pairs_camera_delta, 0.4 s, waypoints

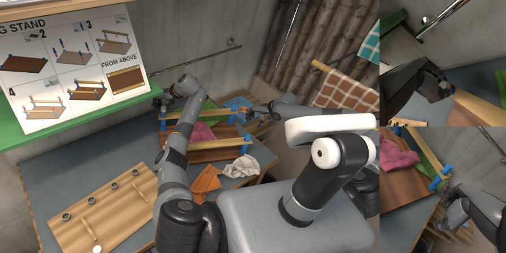R 322 -21 1250, -7 70 71, -63 -59 51, 46, tips 17 16 123, 26 78 124, 6 78 124, -15 78 121. L -120 -89 1152, -14 67 73, 90 39 -19, 18, tips 18 -27 123, 25 -62 125, 6 -62 125, -13 -56 121. Base. Camera 1730, 7 -70 -71

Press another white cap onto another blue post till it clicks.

R: position x=+1 y=+1 z=+0 rotation rx=+0.1 ry=-0.3 rz=-0.4 grip=-1 thumb thumb_x=+0 thumb_y=+0 thumb_z=+0 index index_x=+0 index_y=+0 index_z=+0 middle middle_x=+0 middle_y=+1 middle_z=+0 ring ring_x=+0 ring_y=+0 ring_z=+0 | L: position x=+0 y=+5 z=+5 grip=-15 thumb thumb_x=+2 thumb_y=-20 thumb_z=-6 index index_x=-1 index_y=+11 index_z=-4 middle middle_x=+0 middle_y=+10 middle_z=-4 ring ring_x=+0 ring_y=-1 ring_z=+0 | base forward=+0 left=+0 turn_left=+0.0
